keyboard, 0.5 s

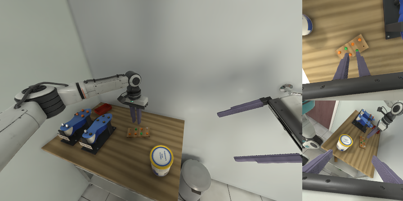R 250 270 214, -73 63 26, 3 -36 93, 128. L -84 433 435, -1 100 -1, -92 0 38, 23. Base. Camera 541, 0 55 83, 100 0 0

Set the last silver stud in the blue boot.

L> d53 f47 w17 e4
